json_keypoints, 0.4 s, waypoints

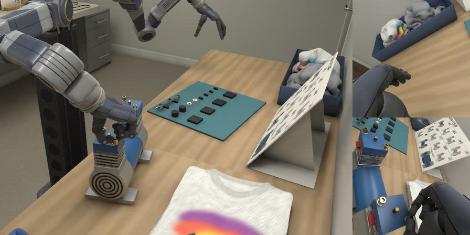R 481 -499 978, 0 0 -100, 50 86 0, 0, tips 17 36 106, 19 56 109, 7 45 69, -10 41 63, -22 41 56. L 374 447 975, 0 0 -100, -97 -26 0, 96, tips 15 12 123, 21 -106 124, 4 -106 125, -13 -107 122, -28 -104 102. Base. Camera 857 -1070 1425, -33 81 -49, 91 40 5
{"right": {"points": [480.6, -499.4, 1098.3, 475.5, -507.6, 978.3, 485.5, -490.3, 978.3], "thumb": [17.0, 35.6, 106.2], "index": [19.0, 55.9, 109.0], "middle": [6.8, 44.5, 69.4], "ring": [-10.1, 40.8, 62.5], "little": [-21.6, 40.7, 56.1]}, "left": {"points": [373.7, 446.9, 1094.6, 317.9, 431.9, 974.5, 430.0, 461.9, 974.8], "thumb": [15.1, 12.0, 123.1], "index": [21.1, -105.7, 124.2], "middle": [4.0, -106.2, 125.3], "ring": [-12.5, -106.9, 121.5], "little": [-28.1, -104.4, 102.2]}, "base": [0.0, 0.0, 0.000]}

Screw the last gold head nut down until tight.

{"right": {"points": [480.1, -499.6, 1097.1, 473.9, -509.6, 977.1, 486.0, -488.8, 977.2], "thumb": [18.5, 33.0, 105.5], "index": [17.7, 60.9, 107.9], "middle": [6.8, 44.5, 68.6], "ring": [-10.1, 40.7, 62.7], "little": [-21.1, 40.8, 55.7]}, "left": {"points": [373.7, 446.8, 1094.8, 317.9, 431.8, 974.7, 429.9, 461.8, 974.9]}}
